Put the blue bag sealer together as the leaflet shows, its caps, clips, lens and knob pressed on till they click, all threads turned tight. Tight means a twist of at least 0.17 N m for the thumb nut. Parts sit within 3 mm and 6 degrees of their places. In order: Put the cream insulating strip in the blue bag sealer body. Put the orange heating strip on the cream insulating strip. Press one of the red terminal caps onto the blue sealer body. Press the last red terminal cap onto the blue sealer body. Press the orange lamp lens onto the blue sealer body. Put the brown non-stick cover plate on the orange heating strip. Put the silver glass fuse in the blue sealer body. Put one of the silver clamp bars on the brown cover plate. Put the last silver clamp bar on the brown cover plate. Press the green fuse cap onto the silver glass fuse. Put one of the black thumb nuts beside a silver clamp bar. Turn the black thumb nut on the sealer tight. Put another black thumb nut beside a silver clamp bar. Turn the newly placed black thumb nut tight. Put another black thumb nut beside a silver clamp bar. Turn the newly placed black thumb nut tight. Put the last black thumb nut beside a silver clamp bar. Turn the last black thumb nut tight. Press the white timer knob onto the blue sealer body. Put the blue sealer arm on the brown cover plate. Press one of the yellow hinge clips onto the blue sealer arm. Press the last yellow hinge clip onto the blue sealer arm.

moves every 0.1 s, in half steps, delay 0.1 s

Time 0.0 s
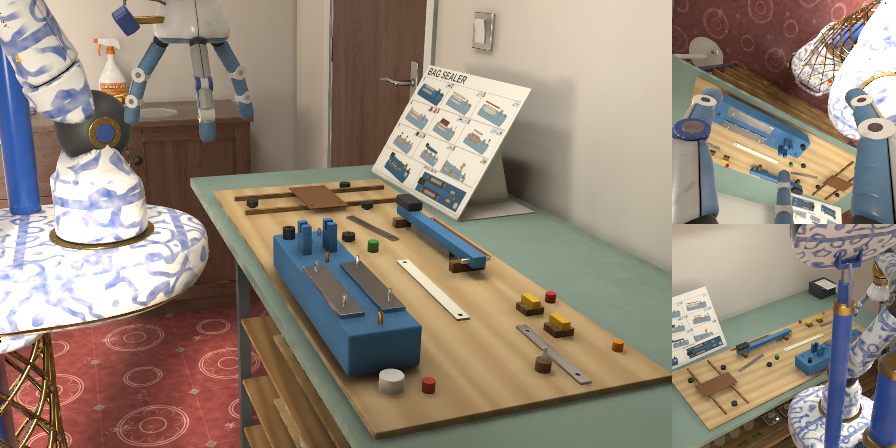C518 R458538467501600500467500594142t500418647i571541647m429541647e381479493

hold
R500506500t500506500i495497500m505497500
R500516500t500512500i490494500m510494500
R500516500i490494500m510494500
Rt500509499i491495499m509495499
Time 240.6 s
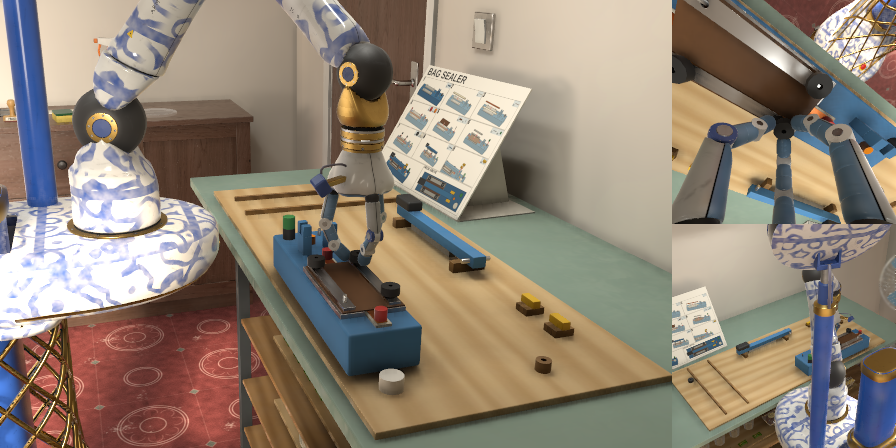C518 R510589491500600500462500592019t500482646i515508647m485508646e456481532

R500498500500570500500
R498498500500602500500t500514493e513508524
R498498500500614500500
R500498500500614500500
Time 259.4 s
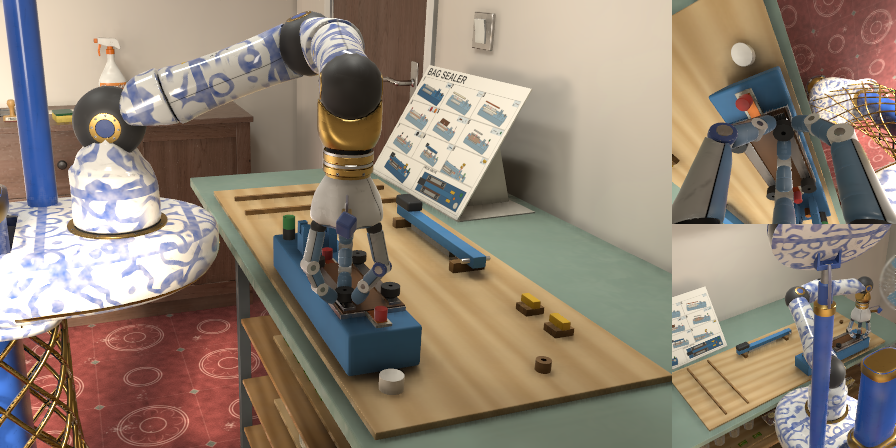C518 R504589457500600500415500552024t500480646i517509647m482510646e490522537

Rm499500500
Rt500499500i502501500
R500498500500492500500m500501500
R500498500500452500500i502501501
R500500500500408500500m499501500
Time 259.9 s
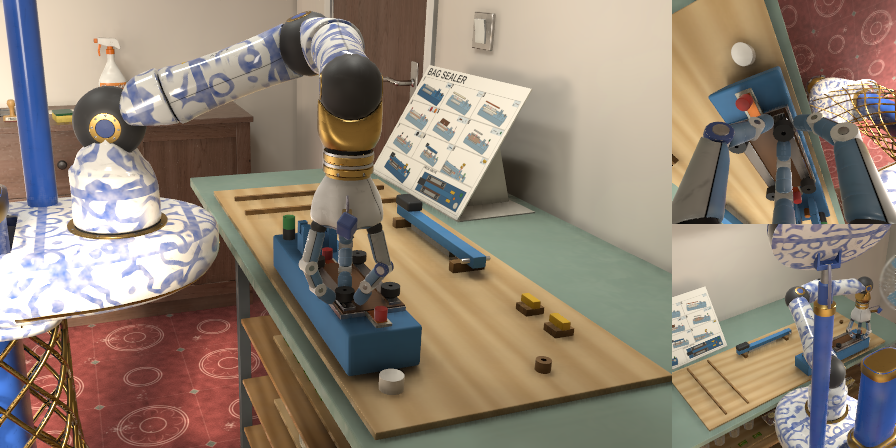C518 R504589457500600500412500547029t500477646i519511646m481511646e489521537

R500500500500386498500e487472496
R500498500500382500500i501501500
R500498500500382500500
R500498500500380500500e485468492
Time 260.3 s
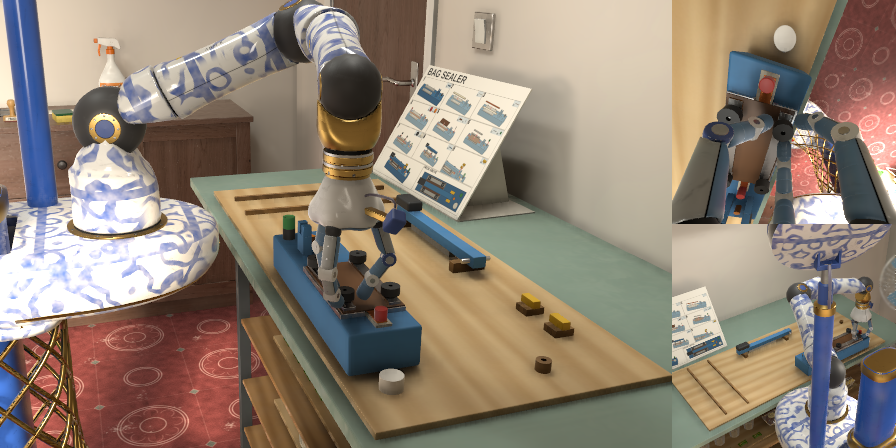C518 R504589457500600500405500469030t500477646i520511647m480512646e486514536

R500498500502380500500
R500500502502380500500e482470488
R500500500500382500500
R500498500500380500500
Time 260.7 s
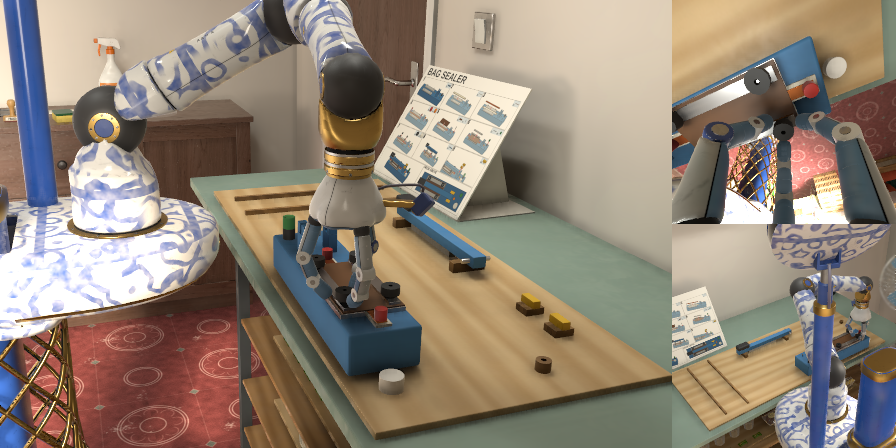C518 R504589457500600500461500408031t500477646i521512646m480512646e483508534

R502498500500380500500e478468485
R500498500502380500500
R500500502502380500500e477472483
R500498500502382500500
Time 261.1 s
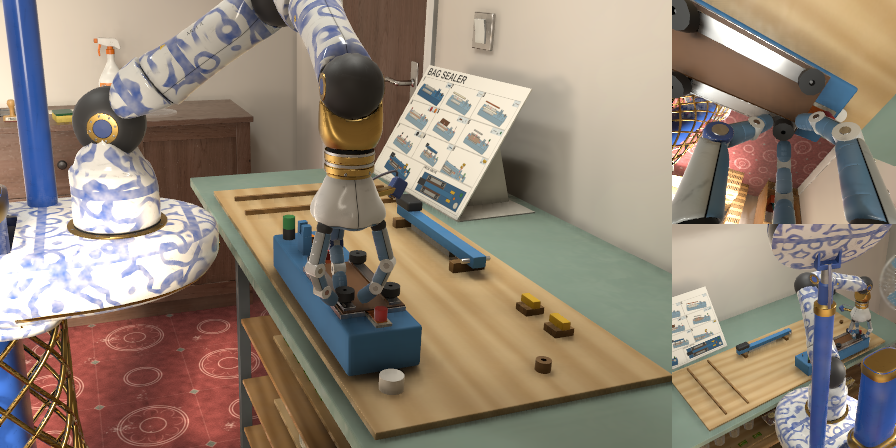C518 R504589457500600500545500411031t500477646i521512646m480512646e478501530

R500498500500382500500
R500498500500382500500e475474479
R500500500500380500500
R500500500502380500500e477478479
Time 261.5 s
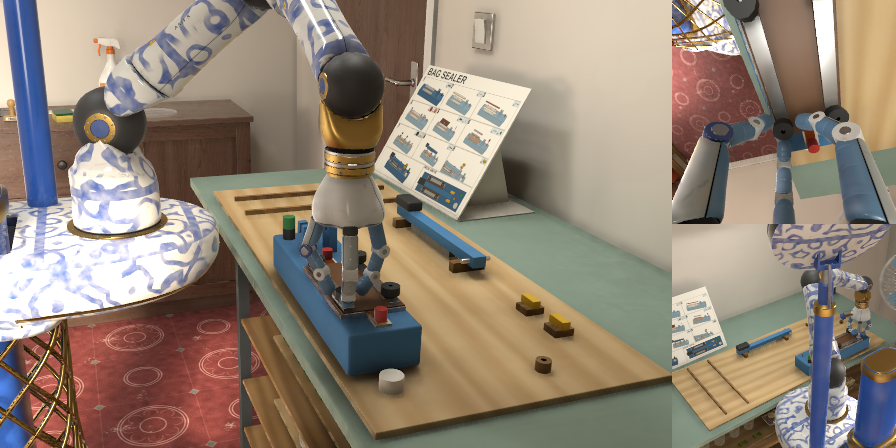C518 R504589457500600500597500476031t500477646i521512646m480512646e472495526

R498498500502382500500
R500498500500382500500
R500498500500380500500
R500498500500382500500e479486479
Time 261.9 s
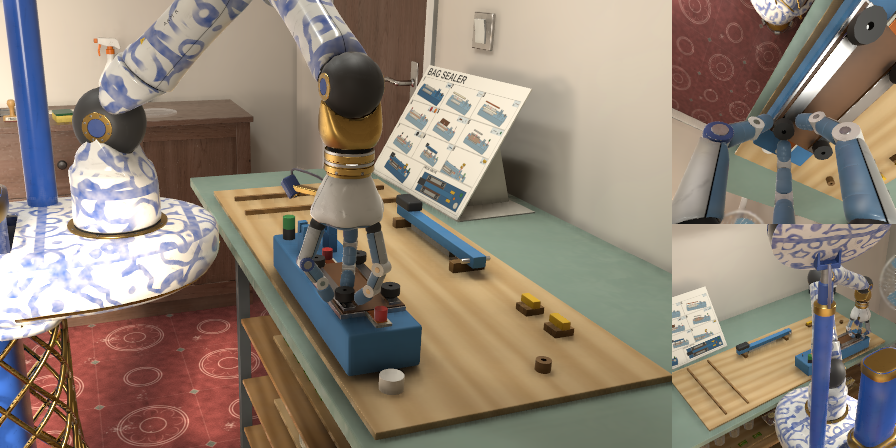C518 R504589457500600500582500558031t500477646i521512646m480512646e467491520

R500498500502382500500
R500500500502380500500t500502500i498499500m502499500
R500500500500380500500t500504500i496498500m504498500
R500498500500388498500e482490484
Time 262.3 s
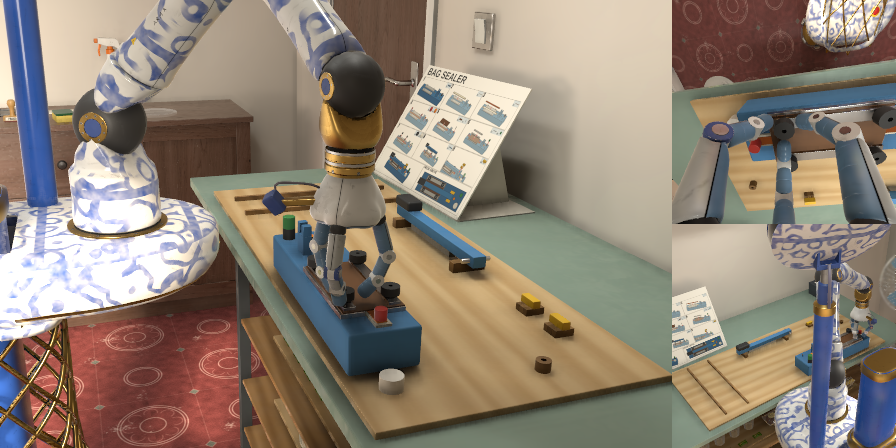C518 R504589457500600500510500600029t500478646i520512646m480512646e462488515

R500498500500428498500t500504500i496498500m504498500
Rt500504500i496497500m504498500
R500500500500496500500t500504500i500499500m504498500
Rt500500499i498498499m501499499
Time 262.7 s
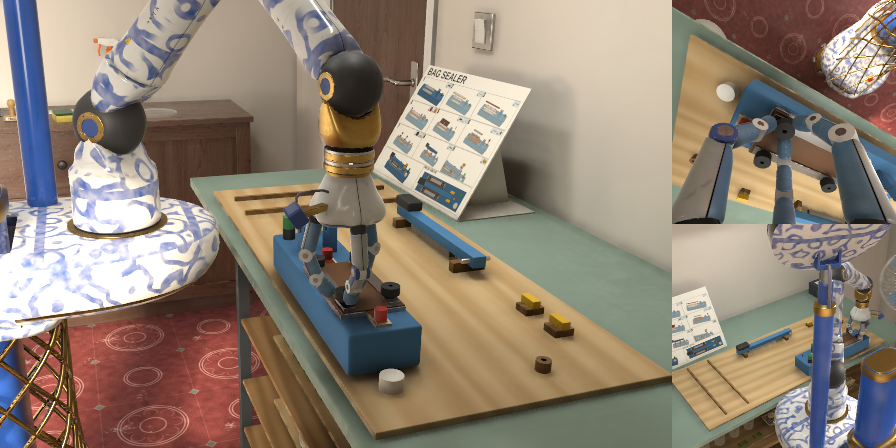C518 R504588457500600500468500595021t500482647i517510647m484510647e461488514

Rt500506497i491494495m508495495
R500500500500508500500t500511494i483490490m515491491
R500500500500548500500i485491492m514492493
R500500500500592500500
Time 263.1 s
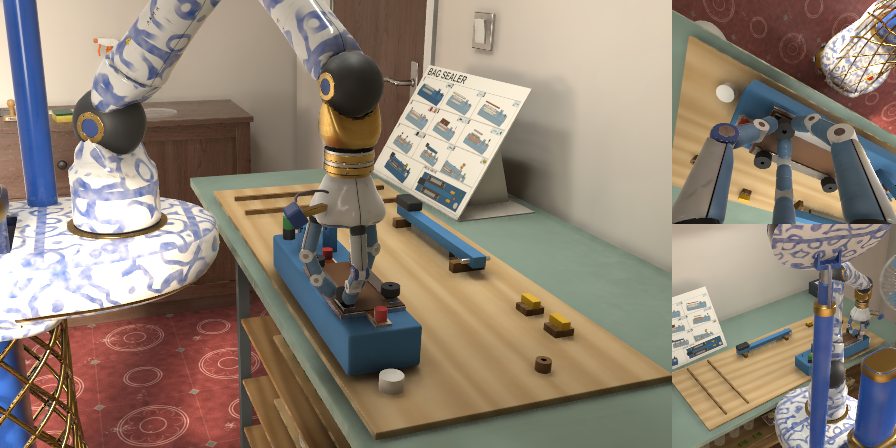C518 R504589457500600500481500598019t500483645i516509646m485509646e461488515

R500498500500614500500i485492492m513491492
R500498500500620500500t500512494i482491490m515490491
R500500500500620500500t500513494i480490489m517489490e528516526
R500498500500620502500t500514493i479490488m517488489
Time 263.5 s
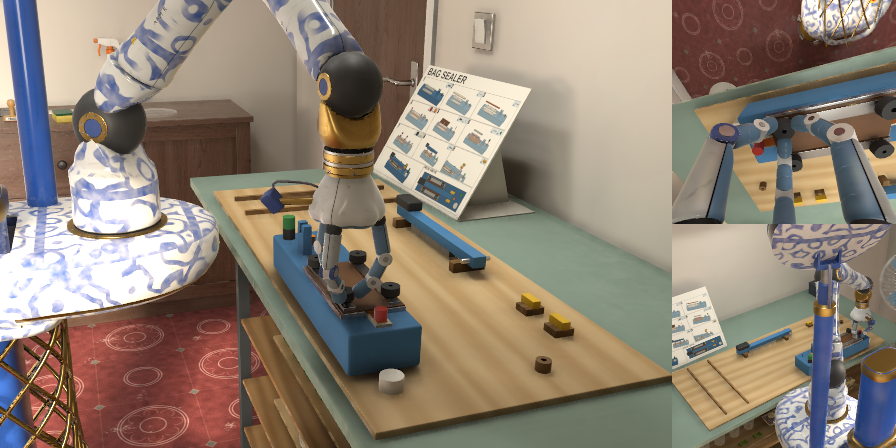C518 R504589457501600500560500580018t500483645i516509646m486509646e466490519

R500498500500620502500
R500498500498620500500i480490489
R500498500498620500500e526522527
R500500500500620500500
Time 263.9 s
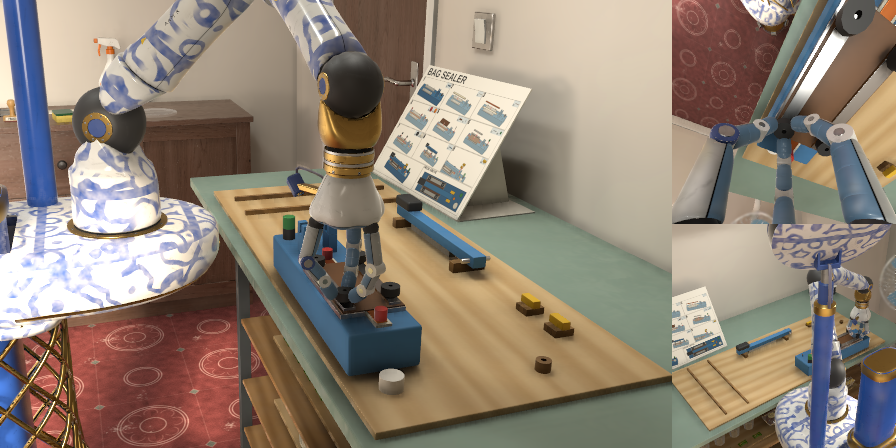C518 R504589457500600500600500507018t500483646i515509646m485508646e471494525

R500498500500618500500
R500498500500618500500e527526522
R500500500500620500500
R500498500500620500500
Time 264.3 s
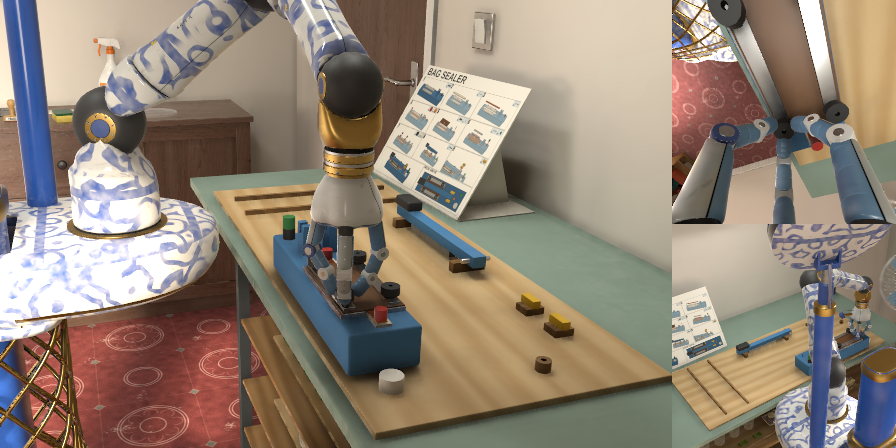C518 R504589457500600500570500429018t500483646i515509646m485508646e476499529

R500498500500620500500e525532521
R500498500498620502500
R500498500498618502500
R500498500500618500500e522532515
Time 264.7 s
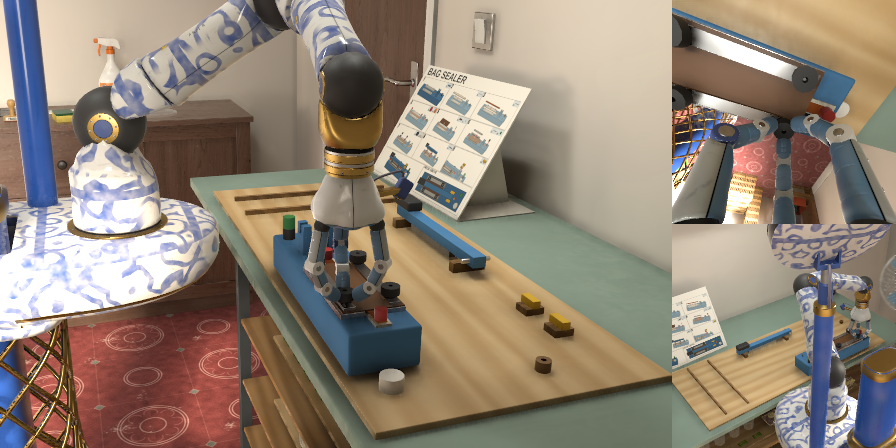C518 R504589457500600500493500400018t500483646i515509646m485508646e481506533

R500498500500620500500
R500500500498620500500
R500500500498620500500e518532514
R500498500500620500500
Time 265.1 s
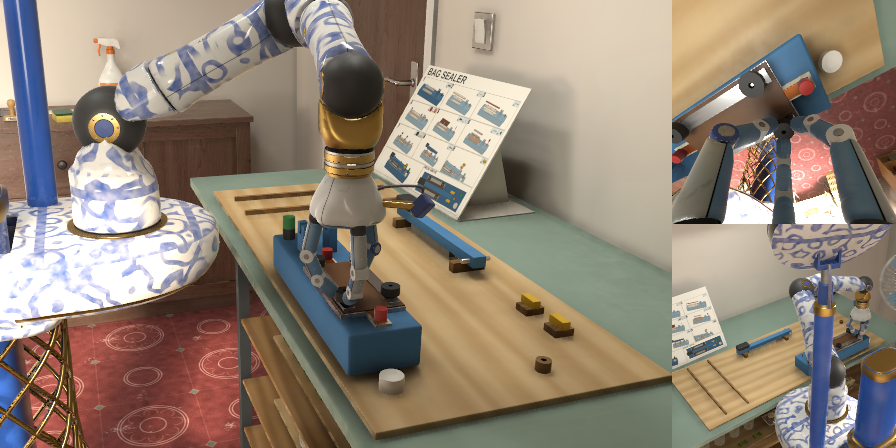C518 R504589457500600500419500441018t500483646i515509646m485508646e486513536

R500498500500618500500e517534508
R500498500500618500500
R500498500498620500500e515534508
R500498500500612500500
